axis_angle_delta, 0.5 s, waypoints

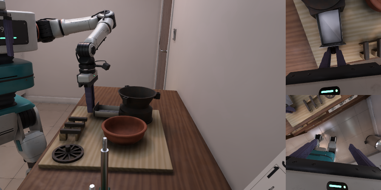R 283 -114 298, 0 0 -100, 0 -100 0, 128. L 405 211 45, 6 4 -100, 51 -86 0, 18. Base. Camera 1084 -424 436, -51 79 -32, 83 56 7

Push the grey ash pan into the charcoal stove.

right position: 0.0 0.0 0.0
left position: 6.4 3.1 -0.1; rotation: 0.00 -0.01 1.00 5.0; gripper: 0.0
base: 0.0 0.0 0.0
